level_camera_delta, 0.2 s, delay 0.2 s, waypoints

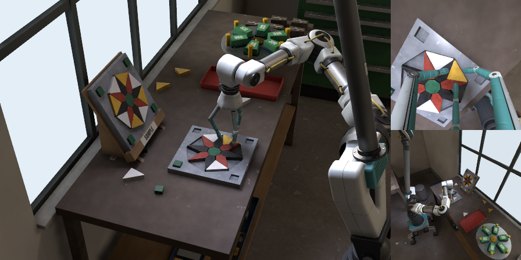R 110 1131 1415, 0 100 0, 98 0 -20, 43, tips 0 -28 199, 24 14 200, -25 14 200. Base. Camera 1974, -1 61 79, 100 1 0

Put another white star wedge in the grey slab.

R500480520500511500507t500496500i503501499m497502500 B500500500
